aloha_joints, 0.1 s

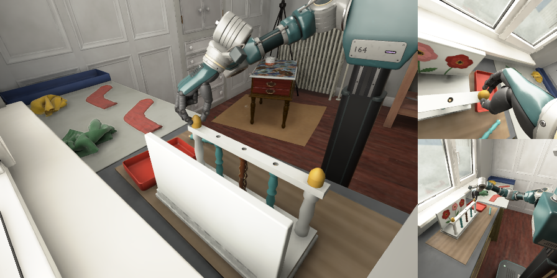R joints 53 43 -39 102 29 -103 64, 604 -257 210, 1 1 -100, 81 -58 0, 19, tips 14 30 124, 23 64 125, 6 64 125, -10 40 63, -21 39 57. Torso joints 712. Base. Camera 952 134 484, -59 -59 -55, -68 73 -5
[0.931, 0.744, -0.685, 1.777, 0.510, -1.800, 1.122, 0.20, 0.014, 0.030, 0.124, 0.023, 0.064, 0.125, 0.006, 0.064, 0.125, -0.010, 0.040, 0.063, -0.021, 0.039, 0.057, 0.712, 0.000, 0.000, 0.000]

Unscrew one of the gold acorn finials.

[0.914, 0.794, -0.665, 1.788, 0.605, -1.683, 0.948, 0.04, 0.016, 0.049, 0.118, 0.022, 0.056, 0.123, 0.005, 0.056, 0.121, -0.010, 0.040, 0.060, -0.020, 0.040, 0.054, 0.712, 0.000, 0.000, 0.000]
